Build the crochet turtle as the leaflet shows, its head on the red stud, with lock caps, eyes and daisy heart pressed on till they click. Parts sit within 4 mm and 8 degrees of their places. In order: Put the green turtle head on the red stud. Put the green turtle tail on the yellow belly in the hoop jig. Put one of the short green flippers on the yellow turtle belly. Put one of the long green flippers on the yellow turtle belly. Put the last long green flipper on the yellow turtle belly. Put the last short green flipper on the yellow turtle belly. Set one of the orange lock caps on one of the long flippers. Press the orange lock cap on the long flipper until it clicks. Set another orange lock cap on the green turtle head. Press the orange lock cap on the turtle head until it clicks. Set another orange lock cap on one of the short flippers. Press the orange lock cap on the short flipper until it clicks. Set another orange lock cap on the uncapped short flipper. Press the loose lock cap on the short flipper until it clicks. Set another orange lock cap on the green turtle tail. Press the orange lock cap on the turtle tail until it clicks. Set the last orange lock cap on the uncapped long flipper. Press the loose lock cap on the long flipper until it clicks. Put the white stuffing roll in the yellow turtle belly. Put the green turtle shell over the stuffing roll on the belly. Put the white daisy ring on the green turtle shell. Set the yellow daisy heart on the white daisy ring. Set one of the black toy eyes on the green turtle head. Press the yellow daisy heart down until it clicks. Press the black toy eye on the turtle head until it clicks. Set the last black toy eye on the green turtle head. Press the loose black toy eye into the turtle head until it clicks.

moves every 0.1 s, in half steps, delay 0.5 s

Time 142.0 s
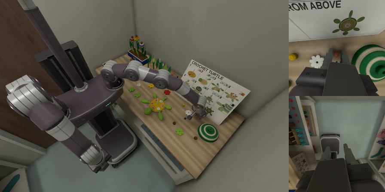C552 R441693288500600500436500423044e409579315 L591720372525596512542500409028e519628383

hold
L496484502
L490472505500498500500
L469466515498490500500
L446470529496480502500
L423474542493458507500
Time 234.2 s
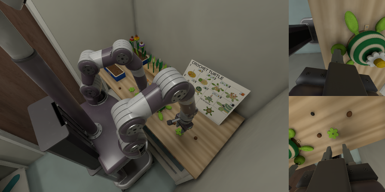C552 R548693336500600500544500410036e518574322 L494708384500600500590500543000e473584382

R540536573502480498500 L439474569500550500500
R538534569502482498500 L434476576502560500536
R531530558502486498500 L428478578502566502500
R524524546502490498500 L426482578502568502500
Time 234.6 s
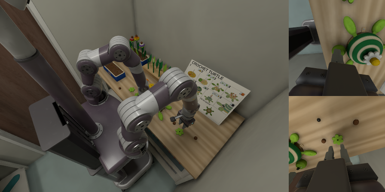C552 R555699347499600500551500414024e524581330 L490702389500600500593500536000e467579385

R519516533502492500500 L428484578502568502500
R514510523 L430484578502564502500
R507506513 L437486567502550502500
R503504508500498498500 L448488556504538502500
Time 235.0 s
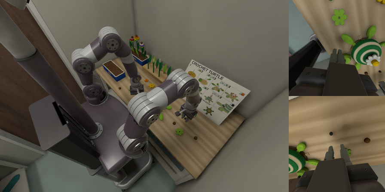C552 R563706361499600499560500420024e530589337 L479698403501600499600499501021e459574392

L463490541504524502500
L476494526502514502500
L487496511
L494498502
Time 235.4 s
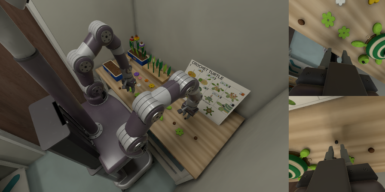C552 R566710368499600500564500423024e533596342 L463694420501600499588498452036e446571403

R500498498
hold
hold
hold
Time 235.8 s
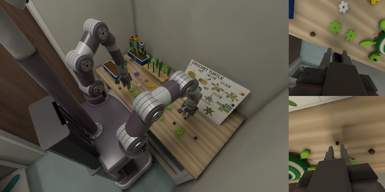C552 R567710368500600500565500424024e533597343 L457693426501600500581499441036e442570406

hold
L500500498
R500498496 L502500498
hold
